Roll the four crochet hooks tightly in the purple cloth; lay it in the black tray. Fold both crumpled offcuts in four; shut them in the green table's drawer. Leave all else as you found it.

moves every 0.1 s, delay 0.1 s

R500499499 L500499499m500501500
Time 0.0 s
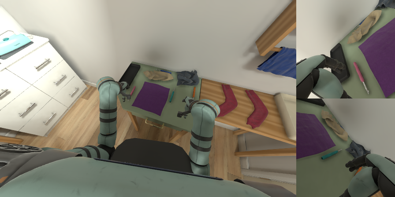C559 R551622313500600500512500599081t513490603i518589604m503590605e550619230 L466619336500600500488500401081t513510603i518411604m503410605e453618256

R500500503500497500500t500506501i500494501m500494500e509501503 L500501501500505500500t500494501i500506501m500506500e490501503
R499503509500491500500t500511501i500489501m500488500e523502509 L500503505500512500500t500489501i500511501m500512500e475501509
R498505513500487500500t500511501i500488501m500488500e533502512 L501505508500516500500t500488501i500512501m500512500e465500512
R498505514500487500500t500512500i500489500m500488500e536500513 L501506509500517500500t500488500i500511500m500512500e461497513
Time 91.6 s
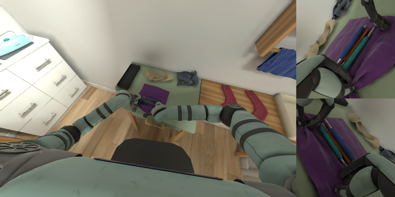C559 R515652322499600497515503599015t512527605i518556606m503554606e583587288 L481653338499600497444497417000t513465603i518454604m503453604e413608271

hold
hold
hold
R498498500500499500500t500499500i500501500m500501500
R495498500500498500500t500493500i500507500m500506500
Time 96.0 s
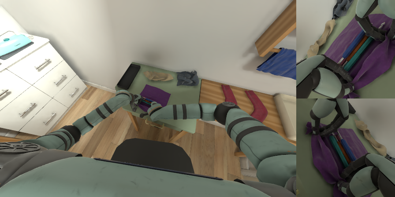C559 R508653324499600497506503600000t513536601i518548603m504548603e578587290 L482653338499600497444497417000t513465603i518454604m503454603e414608271

hold
R501500498i499495499
Rt500505498m500499500
R501499499
Ri499494498m500498500
hold
Ri500494498
Rt501506498
hold
R501496500 L500496499
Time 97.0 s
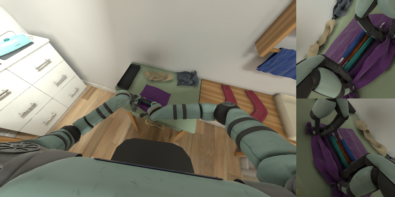C559 R508653324499600497506503600000t513536602i518547604m504546603e578587290 L481653338499600497444497417000t513465603i518454604m503454603e414608271

R501493501499500501500 L500493500
R501492502 L501492500499500501500
R501491502499500501500 L501492501498500501500
R502489504497500502500 L502490504497500502500
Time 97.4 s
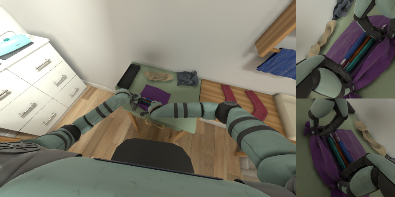C559 R509651325498600496506504600000t513536602i518547604m504546603e579586291 L482651338498600496444495417000t513465603i518454604m503454603e414608272

R504489508494500503500m500499500 L503489508494500503500
R506489511491500504500 L504489511491500504500
R507490512488500505500 L504490513489500506500m500501500
R507492513487500507500i499493498 L505492515487500507500
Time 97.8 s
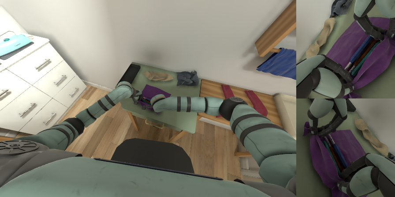C559 R510647328493599485506516599000t513536602i518547604m504546604e582582293 L483647342494599485444484419000t513465603i518454604m503454603e416605279

R508495514486500507500 L506494515486500507500
R508496515486500507500t501506498m500499500 L506496515486500507500
R507498514486500507500 L505497514486500507500
R507500513486500507500t501507498m500498500 L505499514486500507500m500501500
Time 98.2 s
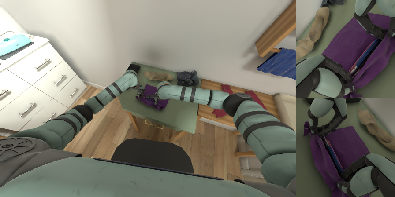C559 R512645334484592464503537593000t513536602i517547605m504546604e584577294 L485645348484592464447461425000t513465603i518454604m503454604e426599292

R507501513485500507500 L505500513486500508500
R506501512485500507500i500492497m500498499 L505501512486500508500
R505502509487500507500t501507497m500498499 L504502510488500506500
R503501504493500504500 L502500505493500504500m500501499
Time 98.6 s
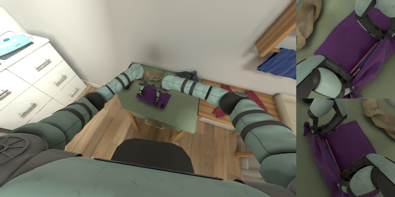C559 R514645339475580445498556583000t514537603i518547605m504545604e580577296 L487646353475579445452440436000t513465603i518454604m503454604e440590303

hold
hold
hold
hold
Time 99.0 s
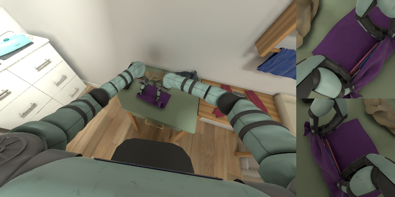C559 R514645340473577442497559580000t514537602i518547605m504545604e579577296 L487646354473576442454436438000t513465603i518454604m503454603e445587306

L499499499
R501499500499500500500
R501497500497500501500t500499500i499499499m500504501
R501496500496500503500t499488501i499508500m500512501
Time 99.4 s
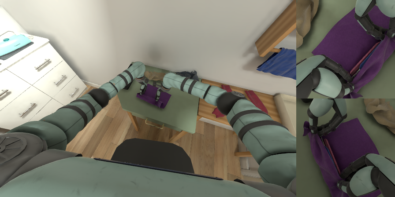C559 R515646340473576441497561580000t514537602i518547605m504545604e578578296 L487646354473577442454436438000t513465603i518454604m503454603e445587306

R501496500496500503500t499482502i499513500m500515501
R501496501496500502500t499483502i500513501
R502496502497500501500i500507500
R502496502t500496500
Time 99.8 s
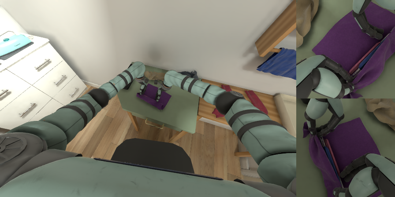C559 R515644341470571436494565576026t513520604i518559605m504559605e577577296 L487646354473577442454436438000t513465603i518454604m503454603e445587306

R502496502
R503496503
R504496505
R505496506
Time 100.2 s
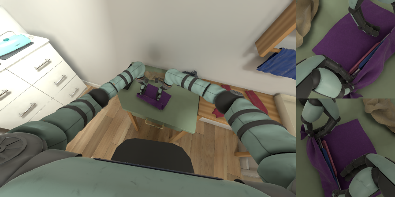C559 R516643343470571436494566575029t513518604i518560605m504560605e576577297 L487646354473577442454437438000t513465603i518454604m503454603e445587306

R505496507
R506493506502500499500
R507486500508500496500
R509479495514500493500e530484499
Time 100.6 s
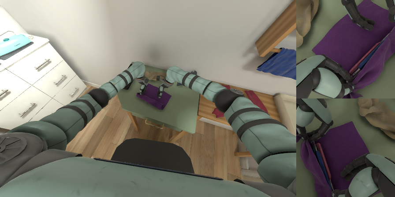C559 R519641346471573438495564577029t513518604i518560605m504560605e576575297 L487646354473577442454436438000t513465603i518454604m503454603e445587306

R510477492515500493500
R509480492513500494500
R504487495507500496500
hold
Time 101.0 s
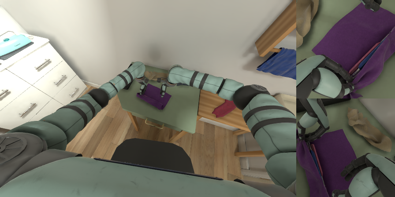C559 R523633344478587455501546589029t513518604i518560605m504560605e588569297 L487646354473577442454436438000t513465603i518454604m503454603e445587306

hold
hold
hold
R498499492507502497500t500495500i500505500m500505500
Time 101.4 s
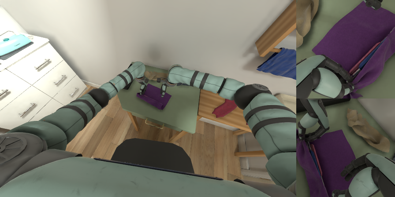C559 R523633344479587455501547588029t513518604i518560605m504560605e589568297 L487646354473577442454436438000t513465603i518454604m503454603e445587306

R495499487513503493500
R493499485515504491500
R493500485515504491500m500502500
R493500485515504491500
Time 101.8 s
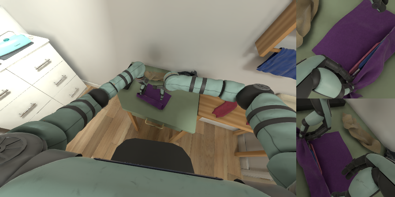C559 R521634340487595473509529595038t513514604i518565605m504565605e590567296 L487646354473577442454436438000t513465603i518454604m503454603e445587306

R493500485514504492500t500499500
R493500485514504492500
R493500486515504491500
R492503489514503492500
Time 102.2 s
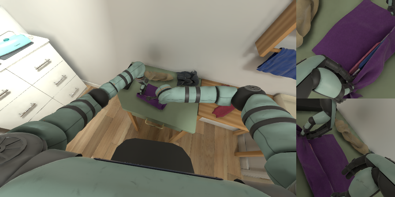C559 R518634334498600495517505598040t513513604i518565605m504566605e587570297 L487646354473577442454436438000t513465603i518454604m503454603e445587306

R492507492512502493500e481512501
R492509494511501493500
R492509494511501492500
R493509494511501492500
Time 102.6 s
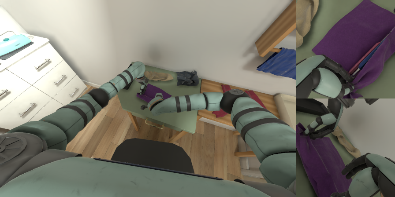C559 R515638332509599514519485597040t513513604i518565605m504566605e580575297 L487646354473577442454437438000t513465603i518454604m503454603e445587306

R493509494511501493500
R492509493511501493500
R492508493511500493500
R492509494511500493500e484524485
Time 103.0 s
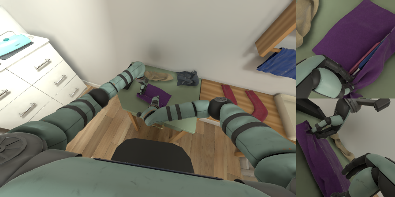C559 R512642330520593530518467593040t513513604i518565605m504566605e571584294 L487646354473577442454437438000t513465603i518454604m503454603e445587306

R492509494512501493500e484527480
R493509493512501493500e483525480
R493508494511500493500e484520482
R496505496507500496500
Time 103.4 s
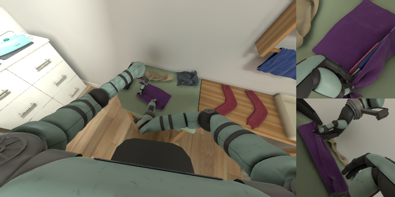C559 R509646328529584545515449585040t513513604i518565605m504566605e564595286 L487646354473577442454437438000t513465603i518454604m503454603e445587306

hold
hold
hold
hold
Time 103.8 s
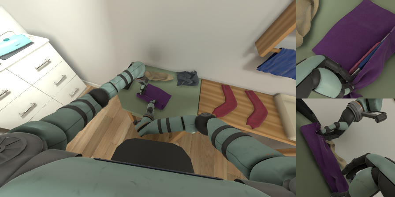C559 R509647328531582548513446583040t513513604i518565605m504566605e562598283 L487646354473577442454437438000t513465603i518454604m503454603e445587306

R499499502503501499500
R499500505506503499500e491506494
R500501506507504499500e490508492
R500501506507504499500e489506493
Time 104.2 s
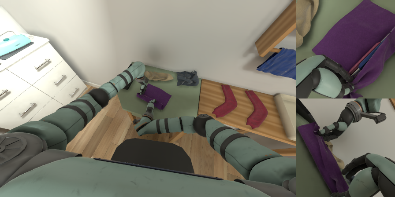C559 R508648330534579552515441579040t513513604i518565605m504566605e560599282 L487646354473577442454437438000t513465603i518454604m503454603e445587306

R500501507508503499500e488505493
R500501506507503499500e489504494
R501499505504502499500e493502497
R502499505e499501499
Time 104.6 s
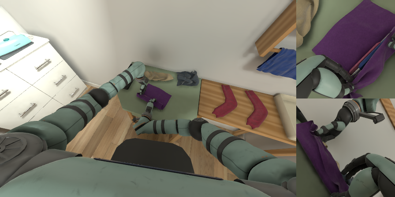C559 R508648333538572558518433572040t513513604i518565605m504566605e555601278 L487646354473577442454437438000t513465603i518454604m503454603e445587306

R503499505e501499501
R504498504e502497503
R503496503
R502494502
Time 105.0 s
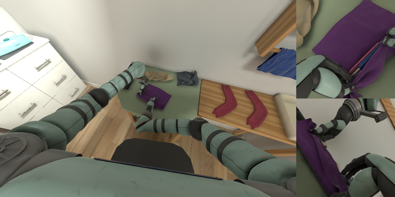C559 R510648336538572558518433572040t513513604i518565605m504566605e555601278 L487646354473577442454437438000t513465603i518454604m503454603e445587306

R501493501
R501493501
R501493500
R501494500
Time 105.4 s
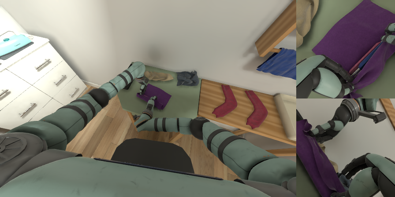C559 R510646337538572558518433572040t513513604i518565605m504566605e556601279 L487646354473577442454437438000t513465603i518454604m503454603e445587306

hold
hold
hold
R502497500t500505500i500495500m500495500
R502497501
